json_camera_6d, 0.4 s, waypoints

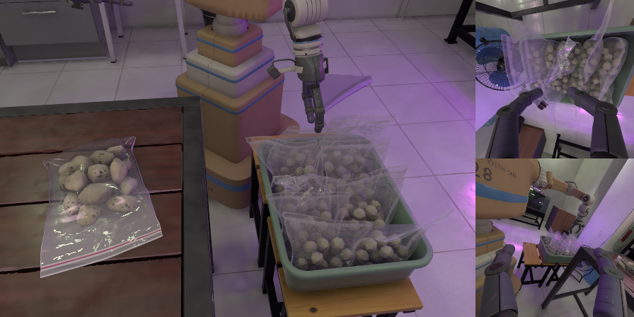R -355 -447 1027, 94 27 -19, -27 33 -90, 126, tips 0 -74 146, 0 74 147. L 168 -81 790, 17 88 44, -7 -43 90, 40, tips 0 29 146, 0 -28 146. Camera 1225, 0 -73 -68
{"right": {"position": [-0.355, -0.447, 1.027], "rotation": [0.183, -0.905, -0.385, -0.271, 0.330, -0.904], "gripper": 0.126, "thumb": [0.000, -0.074, 0.146], "index": [0.000, 0.074, 0.147]}, "left": {"position": [0.168, -0.081, 0.790], "rotation": [-0.983, 0.186, 0.010, -0.073, -0.435, 0.898], "gripper": 0.040, "thumb": [0.000, 0.029, 0.146], "index": [0.000, -0.028, 0.146]}}

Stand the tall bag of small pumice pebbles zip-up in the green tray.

{"done": true}
